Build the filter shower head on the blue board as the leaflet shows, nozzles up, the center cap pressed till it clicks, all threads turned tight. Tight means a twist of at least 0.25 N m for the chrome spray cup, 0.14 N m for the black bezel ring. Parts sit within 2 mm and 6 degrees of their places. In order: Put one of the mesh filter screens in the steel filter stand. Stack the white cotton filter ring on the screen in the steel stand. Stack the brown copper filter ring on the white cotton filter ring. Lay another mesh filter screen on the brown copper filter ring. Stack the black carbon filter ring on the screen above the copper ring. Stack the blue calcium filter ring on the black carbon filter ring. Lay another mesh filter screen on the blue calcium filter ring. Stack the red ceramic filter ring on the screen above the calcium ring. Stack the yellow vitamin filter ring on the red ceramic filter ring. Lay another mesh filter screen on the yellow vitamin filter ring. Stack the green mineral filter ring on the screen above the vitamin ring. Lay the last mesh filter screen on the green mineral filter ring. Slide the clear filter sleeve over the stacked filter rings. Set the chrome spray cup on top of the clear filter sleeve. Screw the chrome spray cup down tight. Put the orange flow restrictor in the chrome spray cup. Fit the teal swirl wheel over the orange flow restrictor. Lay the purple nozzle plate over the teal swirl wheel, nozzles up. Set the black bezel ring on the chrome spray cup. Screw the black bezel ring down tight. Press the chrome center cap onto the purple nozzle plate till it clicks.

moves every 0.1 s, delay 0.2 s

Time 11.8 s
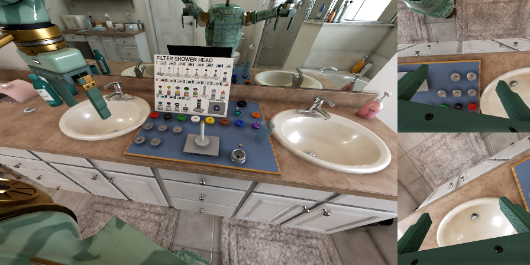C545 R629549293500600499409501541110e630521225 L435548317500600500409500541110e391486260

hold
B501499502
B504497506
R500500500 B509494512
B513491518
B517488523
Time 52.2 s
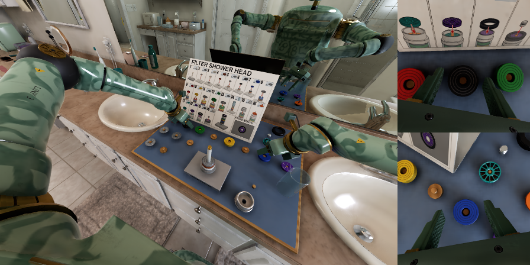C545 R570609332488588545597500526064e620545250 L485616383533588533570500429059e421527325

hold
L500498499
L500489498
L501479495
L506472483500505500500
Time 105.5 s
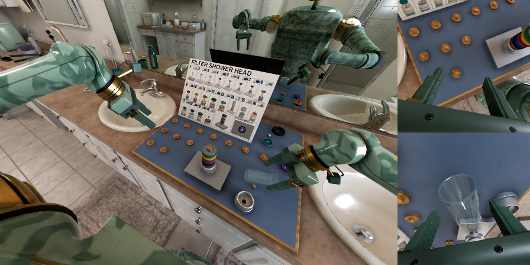C545 R560611304451587510479500402080e624565236 L461574339543588519542500409064e378541289

R500517499
R500510500
hold
hold
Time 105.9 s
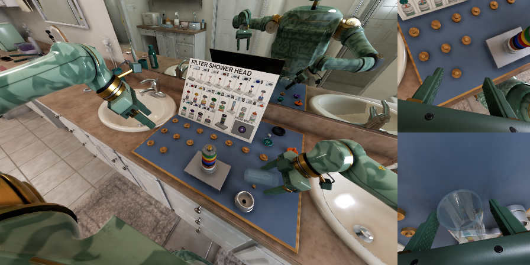C545 R560618304451587510479500402080e623569235 L461574339543588519542500409064e378541289

hold
R500499500500500500470
hold
hold
hold
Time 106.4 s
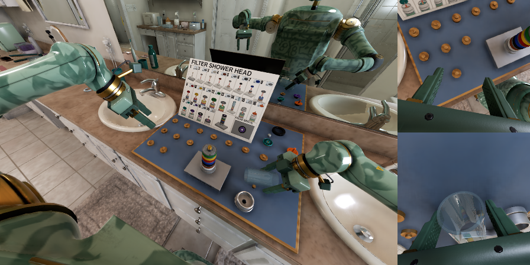C545 R560618304451587510479500402057e622569235 L461574339543588519542500409064e378541289

R500493499500500499500
R500483499500500497492
R501470499499500494500
R502458499498500491500
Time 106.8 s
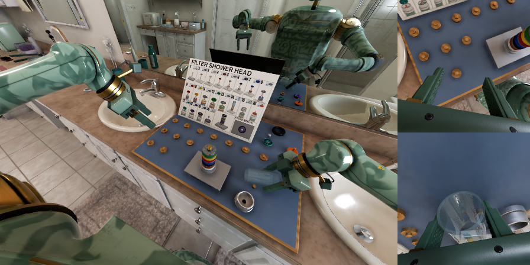C545 R560615304453587510479500402057e623567236 L461574339543588519542500409064e378541289

R503463498497496484500
R505482497495491474500
R507497498494488467500
R509500499495488463500
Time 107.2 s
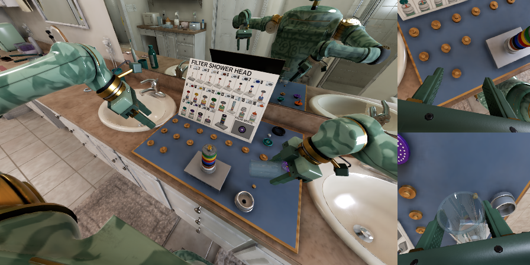C545 R562602304474596505485501401057e622554245 L461574339543588519542500409064e378541289

R509499499498487462500
R509497500500487462500
R509496501501487462500
R508495502503487463500
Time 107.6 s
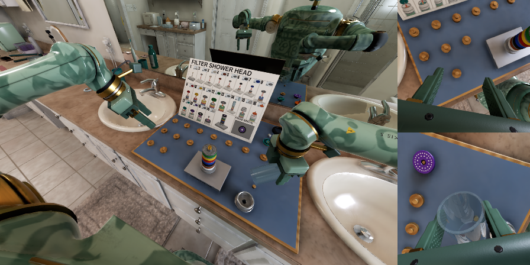C545 R566602304526596502504501400057e610537261 L461574339542588519542500409064e378541289

R507495502505486463500e446464529
R506494503506487464500e439467526
R505493503507489469500e443477520
R503495502506491477500
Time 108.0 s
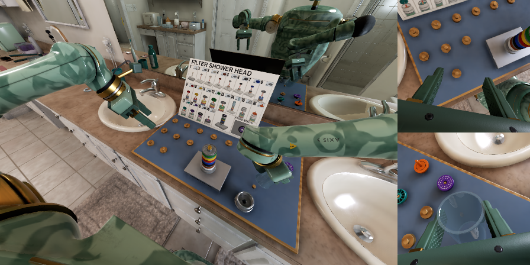C545 R569600305570570517523500403057e588523273 L461574339542588519542500409064e378541289

R502500501504494485500
R501508500
R500513500
R500514500500500500500
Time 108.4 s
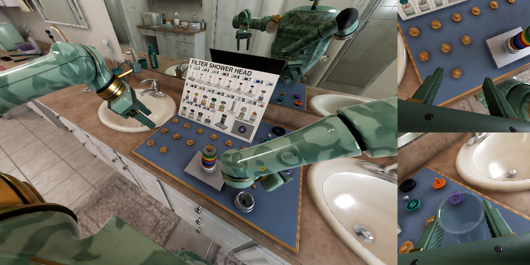C545 R570600306582550528532500405057e575521277 L461574339543588519542500409064e378541289

R499510499
hold
hold
hold
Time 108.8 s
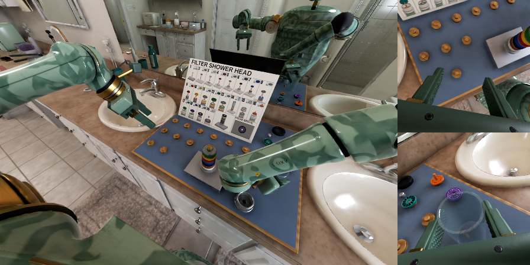C545 R570604306582549528532500405057e574525278 L461574339543588519542500409064e378541289

R500500500500500500500
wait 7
R500500500500500500523
hold
hold
hold
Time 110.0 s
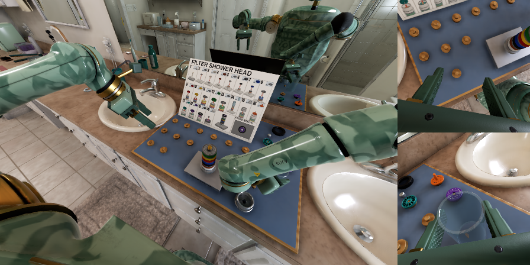C545 R570604306582550528532500405077e574525278 L461574339543588519542500409064e378541289

R500499499
R500500499499499502500
R499501500498497505500
R499501500497494509500
R499501500495492512500
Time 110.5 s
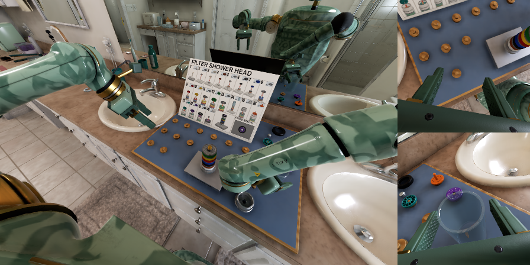C545 R570604306580553528534500406080e576524277 L461574339543588519542500409064e378541289

R499500500494490514500
R498500501493490515500
R497499501493490515500
R497499500493490514500
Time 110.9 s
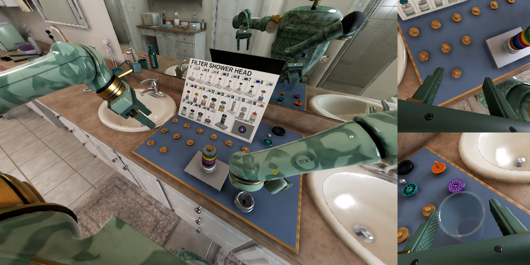C545 R569605306567567533544500410080e590523272 L461574339543588519542500409064e378541289

R497499499492490514500
R498500499492490513500
R499500499493492511500
R499500499495494507500
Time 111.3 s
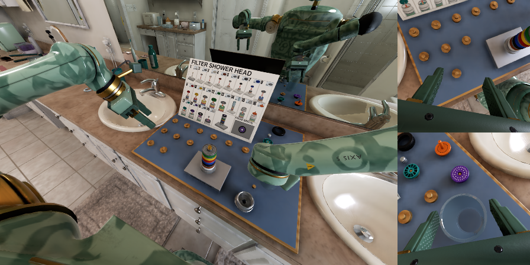C545 R568604306544584532558500419080e603524265 L461574339543588519542500409064e378541289

R499499499497497504500
hold
hold
R500500500500500500470
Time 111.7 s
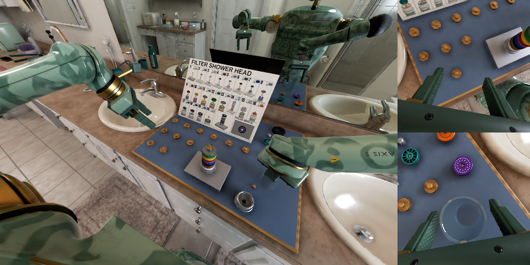C545 R568604306537588529562500422080e607525262 L461574339543588519542500409064e378541289

hold
hold
hold
hold
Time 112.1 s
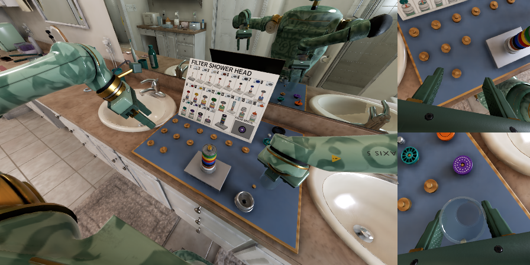C545 R568604306536588529562500422057e607525262 L461574339543588519542500409064e378541289

R499493500500500500492
R497483500
R489472502500495500500
R477464505500486500500
R466461508500479500500
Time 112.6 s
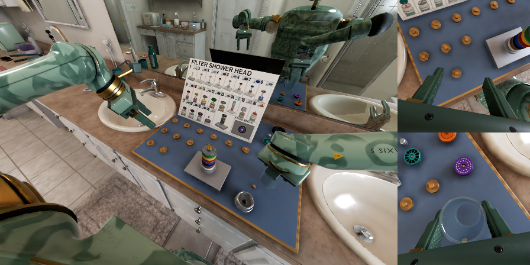C545 R567600306536588530563500422057e607522261 L461574339543588519542500409064e378541289

R461461509500476500500
R459461510500475500500
R459461510500475500500
R458463509500475500500
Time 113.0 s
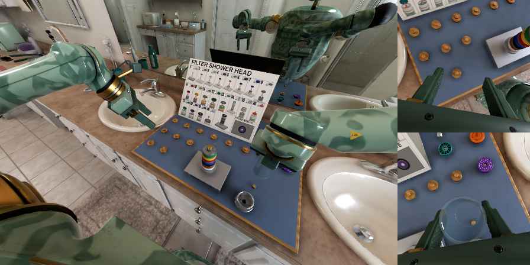C545 R550582310524588540586500448057e601512262 L461574339543588519542500409064e378541289

R456465509501473500500
R454469510501474500500
R452473510500476501500
R451482510500477501500
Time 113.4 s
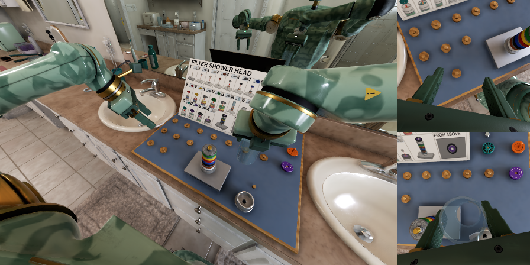C545 R535569313510588546598499479057e594506263 L461574339543588519542500409064e378541289

R454493509500477500500
R463501507500482500500
R477506505500491501500
R488506502501497501500
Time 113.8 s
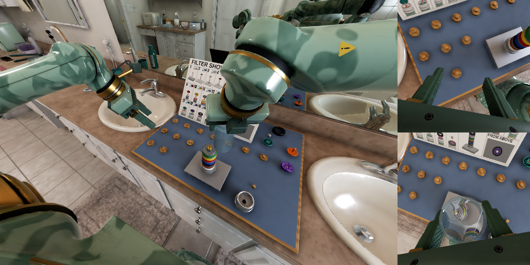C545 R515563317495589546599499512057e585507269 L461574339543588519542500409064e378541289

hold
hold
R501500500
hold
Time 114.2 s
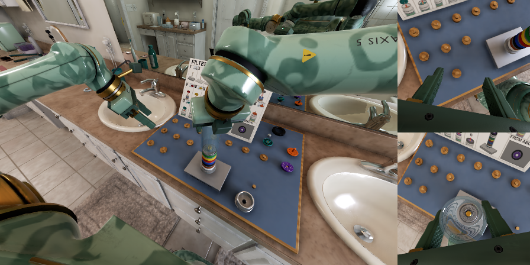C545 R510565318492588547599500517057e583508270 L461574339543588519542500409064e378541289

hold
R500500499
R500502499
R500504499
R501505500
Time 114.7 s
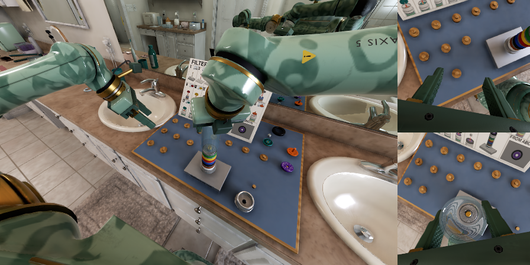C545 R510565318492588547599500517057e583508270 L461574339543588519542500409064e378541289

R501506500
R500506499
R500505499
R500505499
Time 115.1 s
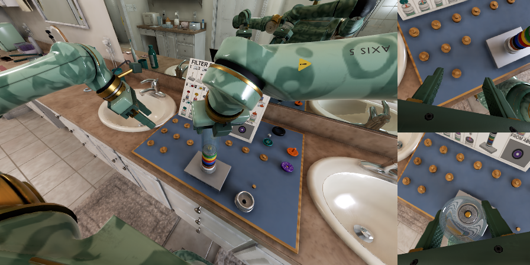C545 R511568319492588547599500517057e583510271 L461574339543588519542500409064e378541289

R500505499
R500505499
R500505500
R500506500
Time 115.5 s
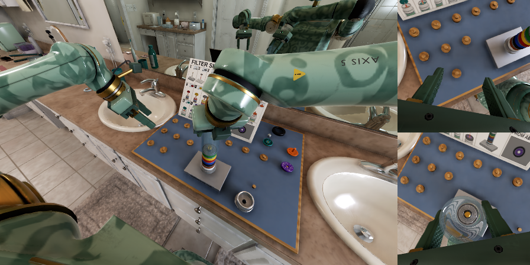C545 R511571318492588547599500517057e583511271 L461574339543588519542500409064e378541289

R500506499
R500505499
R500505500
R500505500
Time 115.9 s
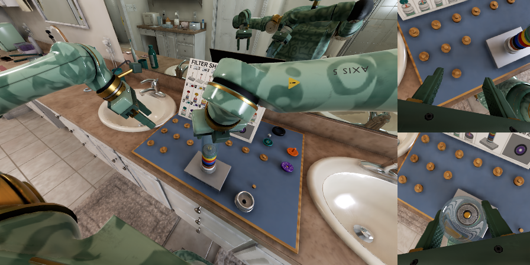C545 R511573318492588547599500517057e583512272 L461574339543588519542500409064e378541289

R500505499
R500506499
R500508499
R500500500
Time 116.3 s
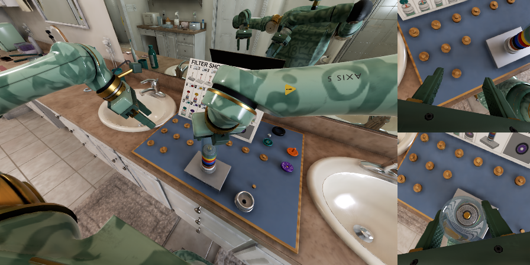C545 R511574319492588547599500517057e583513272 L461574339543588519542500409064e378541289

hold
hold
R500500499
hold
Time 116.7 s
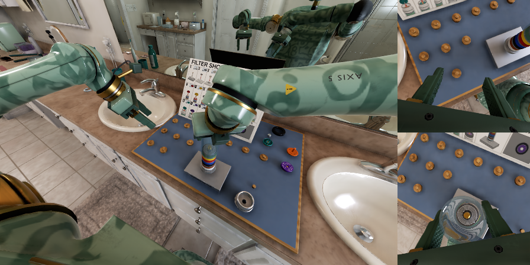C545 R511574318492588546599500517057e583513272 L461574339543588519542500409064e378541289

hold
R500502499
R500503499
R500504499
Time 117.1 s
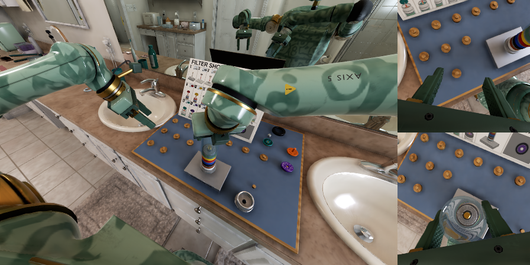C545 R511574318492588547599500517057e583513272 L461574339543588519542500409064e378541289

hold
hold
R500502499
R500500498
hold
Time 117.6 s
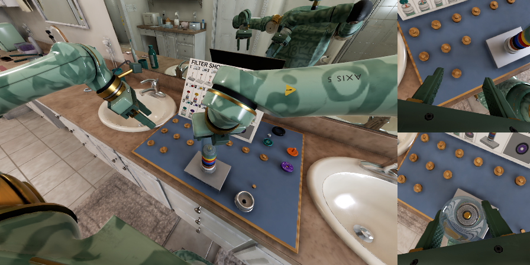C545 R510574318492588547599500517057e583513272 L461574339543588519542500409064e378541289

hold
hold
hold
R500501500
R500504500
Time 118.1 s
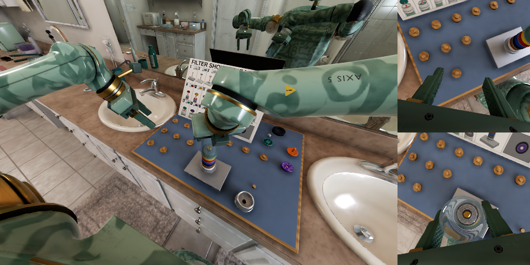C545 R510575318492588547599500517057e583513272 L461574339543588519542500409064e378541289

R500505500
R500506499
R500505499
R500505500
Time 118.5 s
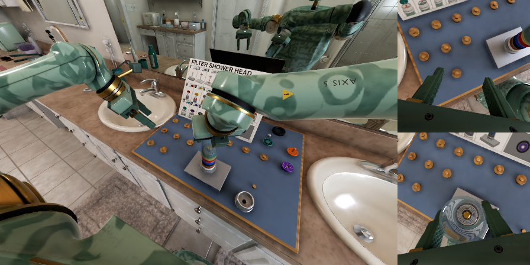C545 R510577318492588547599500517057e583514272 L461574339543588519542500409064e378541289

R500505500
R500506499
R500506499
R500505500
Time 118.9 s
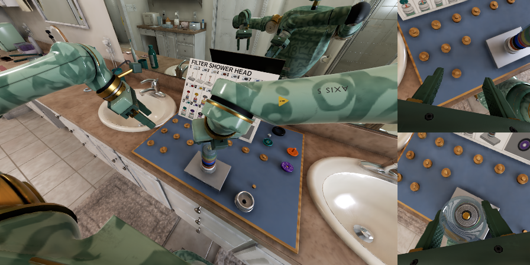C545 R510579318492588547599500517057e583516273 L461574339543588519542500409064e378541289

R500505500
R500505499
R500505499
R500505499
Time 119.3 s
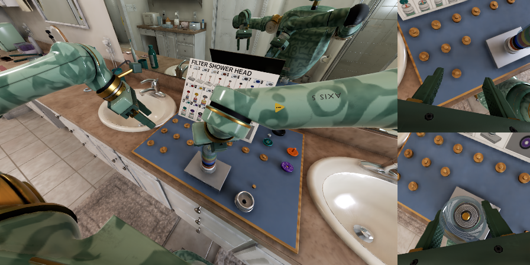C545 R510582318492588547599500517057e583517273 L461574339543588519542500409064e378541289

R500506500
R500506500
R500505500
R500505499
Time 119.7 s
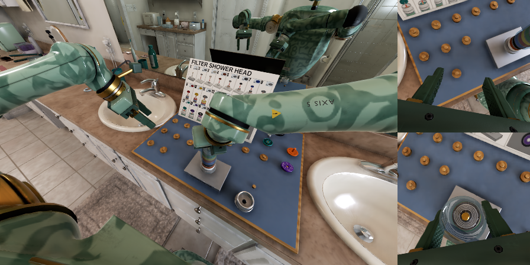C545 R510584318492588547599500517057e583519274 L461574339543588519542500409064e378541289

R500505499
R500505499
R501505500
R500506500
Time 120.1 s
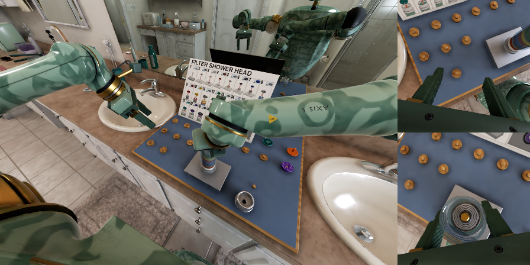C545 R510587318492588547599500517057e583520274 L461574339543588519542500409064e378541289

R500505500
R500505499
R500505499
R500506499
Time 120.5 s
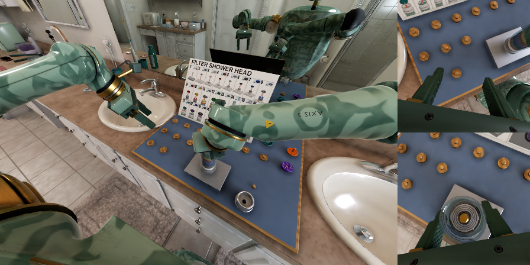C545 R510589318492588547599500517057e583521275 L461574339543588519542500409064e378541289

R500505500
R500505500
R500505499
R500506499
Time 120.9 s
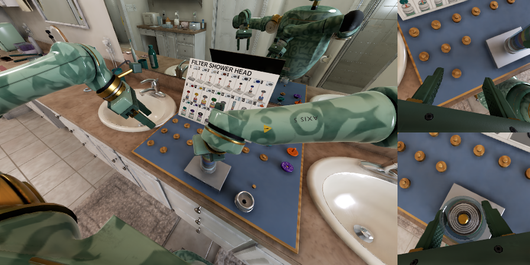C545 R510592318492588547599500517057e582523275 L461574339543588519542500409064e378541289

R500506499
R500505499
R500505499
hold
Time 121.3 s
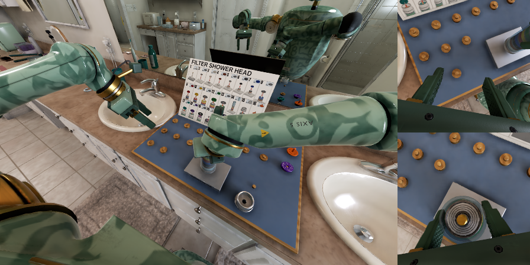C545 R510594318492588547599500517057e582525276 L461574339543588519542500409064e378541289

R500502500
hold
hold
R500500500
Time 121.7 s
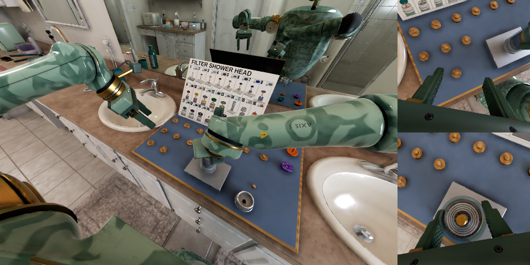C545 R510594318492588546599500517057e582525276 L461574339543588519542500409064e378541289

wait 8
R500500500500500500523
hold
hold
R500499499
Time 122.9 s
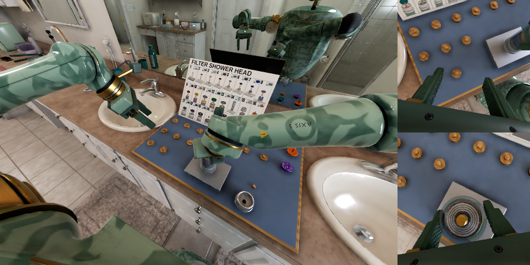C545 R510595318492588546599500517080e582525276 L461574339543588519542500409064e378541289

R500495499
R500485499
R501473498
R504460495500501500500
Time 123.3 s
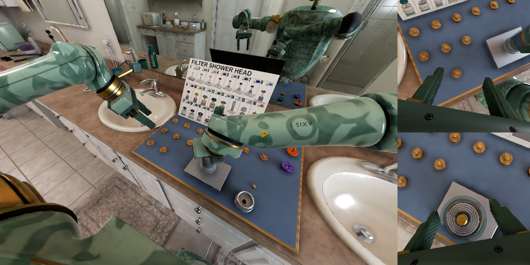C545 R510592318492588546599500517080e583523275 L461574339543588519542500409064e378541289

R512459487500505500500
R525474473500514500500
R535496463500521500500
R537515462500524500500
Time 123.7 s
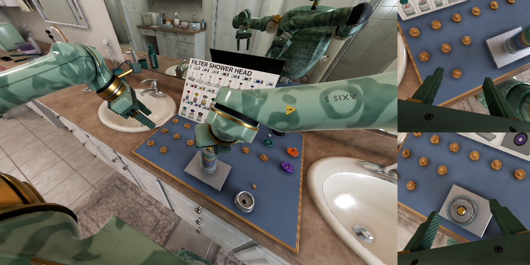C545 R516578313496588547600500508080e587514271 L461574339543588519542500409064e378541289

R536528464499524499500
R533537466499524499500
R530542469499525500500
R526544472500524500500
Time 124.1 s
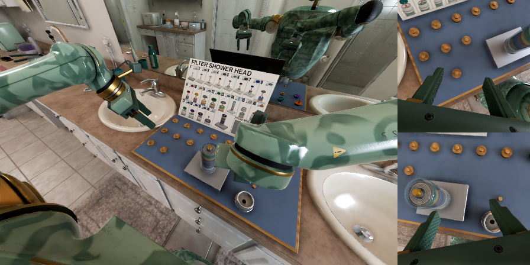C545 R531587298512588546597500475080e592515269 L461574339543588519542500409064e378541289

R521539477500519500500
R514530484500511499500
R507520491
hold
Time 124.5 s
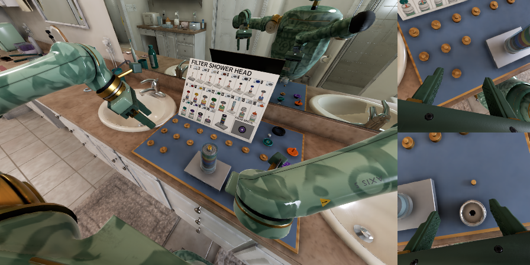C545 R540603288523588541586501450080e592524271 L461574339543588519542500409064e378541289

R500503499
hold
hold
R500509500500500500496
R500518500
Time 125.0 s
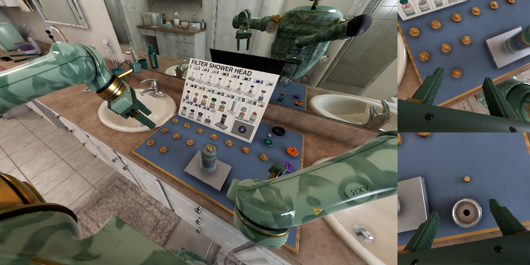C545 R540606288524588541586500449080e592526272 L461574339543588519542500409064e378541289

R500521500
R499517500
R499510500
R500503499
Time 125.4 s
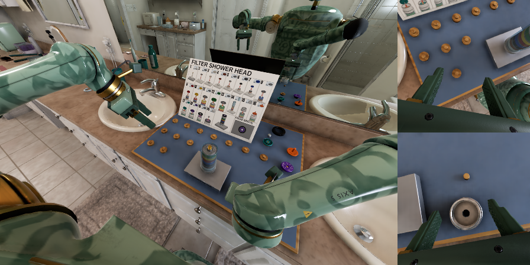C545 R540613288524588541586500449076e591532273 L461574339543588519542500409064e378541289

hold
hold
R500500500500500500466
hold
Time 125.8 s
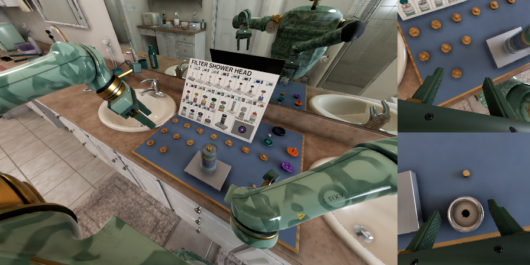C545 R540615288524588541586500449076e590532274 L461574339543588519542500409064e378541289

hold
hold
R500498500
R499489500
R498479501500499500500
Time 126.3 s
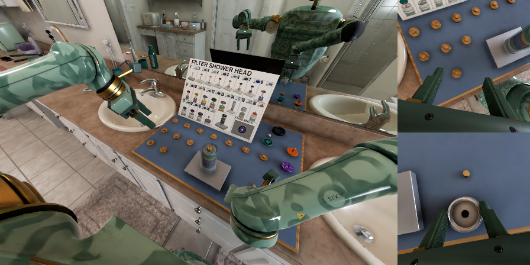C545 R540615288524588541586500449050e590532274 L461574339543588519542500409064e378541289

R494470505500495500500e503476495
R489465511500490500500e502473494
R484461515500486500500e503473493
R482459518500484500500e504473491
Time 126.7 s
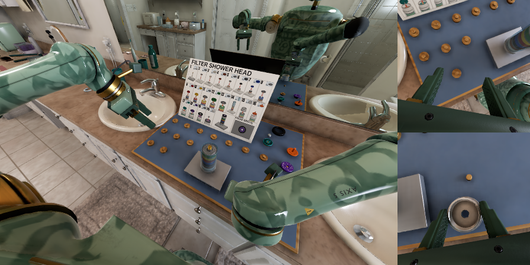C545 R538605290522588542589500454050e591524272 L461574339543588519542500409064e378541289

R480457520500482500500 Le500498499
R479458520500482500500
R480465519500482500500
R479468522500482501500
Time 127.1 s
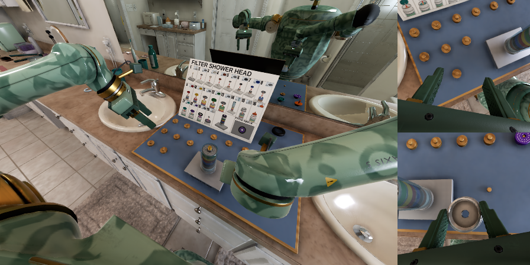C545 R530589297512588545597499476050e592514269 L461575339543588519542500409064e378542290

R474474526500483501500
R470479530501484500500
R471489529501485500500
R476498524501487500500
